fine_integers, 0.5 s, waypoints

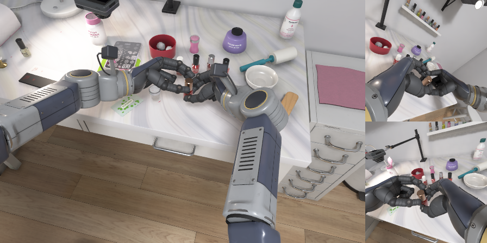R 606 -284 102, 5 75 -66, 100 -4 3, 17, tips 15 30 124, 23 63 126, 6 62 124, -10 43 56, -22 42 51. L 606 -274 137, 3 -95 -30, -100 -3 0, 26, tips 15 -26 124, 24 -67 125, 6 -67 125, -10 -40 66, -22 -39 59. Camera 168 -367 585, 58 13 -81, 24 -97 1
60630,-28366,10249,-17530,-17032,-8216,1688,1464,3029,12404,2340,6253,12576,553,6180,12421,-1008,4319,5573,-2206,4197,5071,60620,-27406,13704,14634,-14103,10630,2631,1463,-2593,12419,2386,-6737,12494,613,-6710,12471,-996,-4038,6575,-2163,-3910,5900

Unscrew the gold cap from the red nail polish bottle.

60709,-28273,10264,-17532,-17046,-8222,300,1662,4622,11907,2225,5379,12296,549,5589,12200,-1037,4257,5597,-2152,4154,5102,60614,-27563,13386,14666,-14259,10534,1395,1495,-3328,12431,2389,-6042,12535,650,-6140,12482,-997,-4039,6587,-2094,-3903,5831
